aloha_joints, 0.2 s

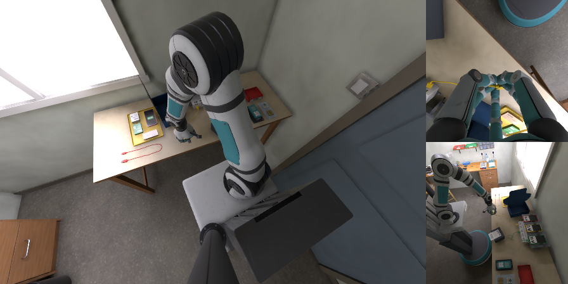R joints -21 22 132 -21 23 -34, 444 109 947, 11 -10 -99, 29 95 -7, 12, tips 0 -11 143, 10 -4 143, 12 9 145, -12 10 145, -9 -4 143. Torso joints 766. Base. Camera -1 159 1692, 42 -21 -89, -44 -90 0
[-0.361, 0.388, 2.308, -0.359, 0.398, -0.588, 0.08, 0.000, -0.011, 0.143, 0.010, -0.004, 0.143, 0.012, 0.009, 0.145, -0.012, 0.010, 0.145, -0.009, -0.004, 0.143, 0.766, 0.000, 0.000, 0.000]

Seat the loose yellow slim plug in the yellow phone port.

[-0.276, 0.383, 2.283, -0.307, 0.409, -0.523, 0.00, 0.000, -0.007, 0.141, 0.002, -0.001, 0.138, 0.001, 0.001, 0.138, -0.001, 0.002, 0.138, -0.002, -0.001, 0.138, 0.766, 0.000, 0.000, 0.000]
